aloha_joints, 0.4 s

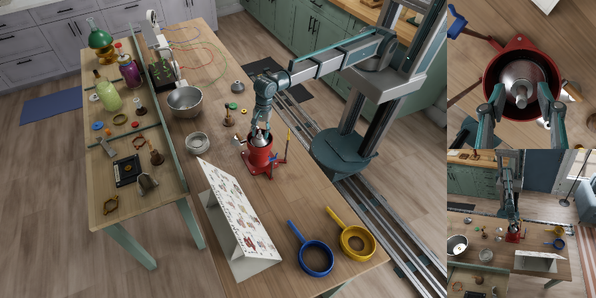R joints -13 97 137 142 7 -86 -31, 799 204 188, 15 15 -98, 71 -71 0, 44. Torso joints 629. Camera 1167 917 1071, -16 -62 -77, -93 36 -9
[-0.233, 1.694, 0.137, 0.142, 0.114, -1.507, -0.547, 0.46, 0.629]

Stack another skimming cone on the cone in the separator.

[-0.227, 1.745, 0.139, 0.144, 0.112, -1.563, -0.547, 0.54, 0.629]
